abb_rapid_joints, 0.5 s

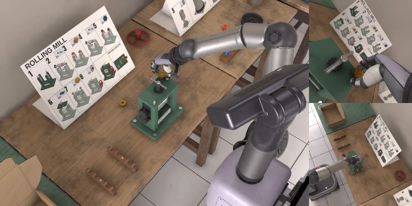R joints 158 39 3 111 -72 -21 35, 517 -253 191, 0 0 -100, 100 8 0, 34, tips 12 16 105, 18 63 106, 3 62 105, -10 63 102. Torso joints 733. Base. Camera -21 465 1241, 37 -46 -81, -78 -62 0
MoveAbsJ [158.4,38.8,3.5,110.9,-72.2,-21.1,34.6], vmax, fine, tool0;
g_MoveTo 34.3;
Set_thumb [12.1,15.9,104.5];
Set_index [17.5,63.1,105.7];
Set_middle [3.4,62.5,105.2];
Set_ring [-10.3,63.2,102.4];
Set_torso [732.8];
Set_base [0.0,0.0,0.0];

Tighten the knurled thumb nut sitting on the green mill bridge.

MoveAbsJ [132.2,61.7,40.0,87.5,-40.2,-56.7,-57.6], vmax, fine, tool0;
g_MoveTo 34.8;
Set_thumb [12.1,16.0,104.5];
Set_index [17.5,63.9,105.7];
Set_middle [3.4,62.6,105.2];
Set_ring [-10.3,63.2,102.3];
Set_torso [733.6];
Set_base [0.1,0.0,0.0];
